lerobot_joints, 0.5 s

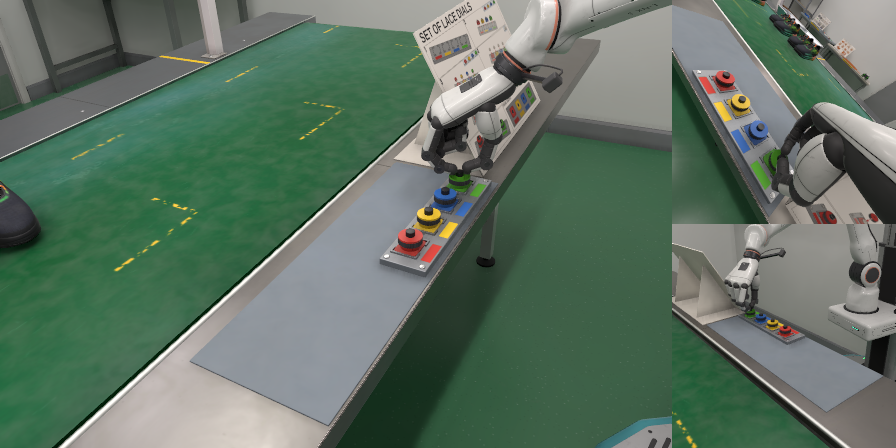R joints 11 13 104 27 50 -86, 648 2 36, 1 0 -100, 80 60 0, 1, tips 24 49 154, 27 78 156, 9 64 90, -15 61 80, -31 59 73. Torso joints 312. Camera 183 839 551, 57 -61 -55, -76 -65 -6
{"j1.pos": 10.8, "j2.pos": 13.0, "j3.pos": 103.9, "j4.pos": 27.0, "j5.pos": 50.5, "j6.pos": -86.1, "grip.pos": 0, "thumb_x.pos": 24.3, "thumb_y.pos": 49.3, "thumb_z.pos": 153.6, "index_x.pos": 26.5, "index_y.pos": 78.4, "index_z.pos": 155.9, "middle_x.pos": 9.4, "middle_y.pos": 64.0, "middle_z.pos": 89.9, "ring_x.pos": -14.6, "ring_y.pos": 60.7, "ring_z.pos": 80.0, "little_x.pos": -31.2, "little_y.pos": 59.2, "little_z.pos": 72.7, "t1.pos": 312.2}

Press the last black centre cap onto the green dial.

{"j1.pos": 10.8, "j2.pos": 14.0, "j3.pos": 105.0, "j4.pos": 28.6, "j5.pos": 48.9, "j6.pos": -87.3, "grip.pos": 0, "thumb_x.pos": 25.2, "thumb_y.pos": 54.1, "thumb_z.pos": 152.5, "index_x.pos": 26.5, "index_y.pos": 75.4, "index_z.pos": 155.1, "middle_x.pos": 9.4, "middle_y.pos": 63.5, "middle_z.pos": 90.2, "ring_x.pos": -14.6, "ring_y.pos": 60.7, "ring_z.pos": 81.0, "little_x.pos": -30.2, "little_y.pos": 59.2, "little_z.pos": 73.7, "t1.pos": 311.2}
